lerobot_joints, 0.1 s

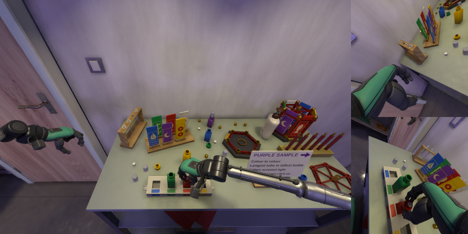R joints 42 46 -82 107 34 -40 25, 378 -52 883, 0 -1 -100, 67 74 -1, 25, tips 15 25 125, 24 66 126, 6 66 126, -10 40 66, -21 39 59. L joints 40 73 -57 76 109 -41 -47, 484 459 968, 1 0 -100, -86 50 -1, 39, tips 15 -20 124, 24 -74 126, 6 -73 125, -10 -40 66, -21 -39 60. Torso joints 423. Base. Head 0 40. Camera 87 0 1491, 76 0 -65, 0 -100 0
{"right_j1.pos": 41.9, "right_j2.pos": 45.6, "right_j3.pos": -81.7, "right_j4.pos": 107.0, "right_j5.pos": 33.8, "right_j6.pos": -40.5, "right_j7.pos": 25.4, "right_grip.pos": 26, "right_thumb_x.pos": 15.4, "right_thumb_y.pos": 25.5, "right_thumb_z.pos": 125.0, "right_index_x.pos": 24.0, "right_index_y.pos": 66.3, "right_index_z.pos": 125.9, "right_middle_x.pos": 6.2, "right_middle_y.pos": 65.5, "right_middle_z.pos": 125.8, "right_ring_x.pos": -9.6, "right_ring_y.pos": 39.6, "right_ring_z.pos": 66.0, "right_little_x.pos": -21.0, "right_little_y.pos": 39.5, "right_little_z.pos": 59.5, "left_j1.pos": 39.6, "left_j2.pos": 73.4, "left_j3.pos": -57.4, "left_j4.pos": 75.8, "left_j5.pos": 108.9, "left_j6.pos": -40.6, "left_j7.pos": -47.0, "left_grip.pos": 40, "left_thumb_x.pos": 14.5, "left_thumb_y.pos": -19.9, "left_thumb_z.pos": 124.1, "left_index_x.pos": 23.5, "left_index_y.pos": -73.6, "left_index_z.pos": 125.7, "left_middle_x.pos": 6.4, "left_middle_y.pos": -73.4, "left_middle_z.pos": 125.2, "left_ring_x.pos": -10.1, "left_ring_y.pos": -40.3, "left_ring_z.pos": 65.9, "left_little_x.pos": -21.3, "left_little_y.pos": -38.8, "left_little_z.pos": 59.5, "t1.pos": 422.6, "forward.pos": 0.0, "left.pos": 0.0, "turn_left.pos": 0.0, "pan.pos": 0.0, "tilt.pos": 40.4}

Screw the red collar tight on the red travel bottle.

{"right_j1.pos": 38.8, "right_j2.pos": 44.8, "right_j3.pos": -79.2, "right_j4.pos": 108.0, "right_j5.pos": 27.6, "right_j6.pos": -44.1, "right_j7.pos": 32.7, "right_grip.pos": 10, "right_thumb_x.pos": 15.4, "right_thumb_y.pos": 25.4, "right_thumb_z.pos": 123.9, "right_index_x.pos": 24.0, "right_index_y.pos": 59.4, "right_index_z.pos": 125.3, "right_middle_x.pos": 6.2, "right_middle_y.pos": 66.0, "right_middle_z.pos": 124.8, "right_ring_x.pos": -9.6, "right_ring_y.pos": 39.7, "right_ring_z.pos": 66.0, "right_little_x.pos": -20.8, "right_little_y.pos": 39.5, "right_little_z.pos": 59.6, "left_j1.pos": 39.6, "left_j2.pos": 73.5, "left_j3.pos": -57.4, "left_j4.pos": 75.8, "left_j5.pos": 109.0, "left_j6.pos": -40.6, "left_j7.pos": -47.0, "left_grip.pos": 40, "left_thumb_x.pos": 14.7, "left_thumb_y.pos": -20.0, "left_thumb_z.pos": 124.1, "left_index_x.pos": 23.5, "left_index_y.pos": -73.6, "left_index_z.pos": 125.7, "left_middle_x.pos": 6.3, "left_middle_y.pos": -73.5, "left_middle_z.pos": 125.1, "left_ring_x.pos": -10.2, "left_ring_y.pos": -40.4, "left_ring_z.pos": 65.4, "left_little_x.pos": -21.2, "left_little_y.pos": -38.9, "left_little_z.pos": 60.0, "t1.pos": 422.6, "forward.pos": 0.0, "left.pos": 0.1, "turn_left.pos": 0.0, "pan.pos": 0.0, "tilt.pos": 40.4}
